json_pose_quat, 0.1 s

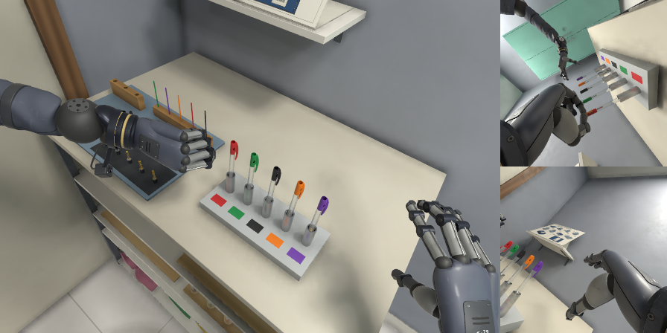R 542 -254 181, 67 60 -43, 32 28 90, 96, tips 15 -12 123, 21 106 124, 4 106 125, -13 107 122, -28 104 102. L 517 104 164, 93 -27 -24, 28 96 0, 0, tips 17 -38 106, 19 -51 108, 7 -43 70, -10 -41 62, -22 -40 56. Base. Camera 214 -183 553, 58 38 -72, 61 -79 8
{"right": {"position": [0.542, -0.254, 0.181], "rotation": [0.218, 0.344, 0.771, 0.489], "gripper": 0.096, "thumb": [0.015, -0.012, 0.123], "index": [0.021, 0.106, 0.124], "middle": [0.004, 0.106, 0.125], "ring": [-0.013, 0.107, 0.122], "little": [-0.028, 0.104, 0.102]}, "left": {"position": [0.517, 0.104, 0.164], "rotation": [0.609, 0.109, 0.781, -0.087], "gripper": 0.000, "thumb": [0.017, -0.038, 0.106], "index": [0.019, -0.051, 0.108], "middle": [0.007, -0.043, 0.070], "ring": [-0.010, -0.041, 0.062], "little": [-0.022, -0.040, 0.056]}, "base": [0.000, 0.000, 0.000]}

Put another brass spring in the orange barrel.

{"left": {"position": [0.527, 0.054, 0.181], "rotation": [0.622, 0.118, 0.768, -0.097], "thumb": [0.017, -0.040, 0.106], "index": [0.019, -0.050, 0.107], "little": [-0.021, -0.040, 0.057]}}
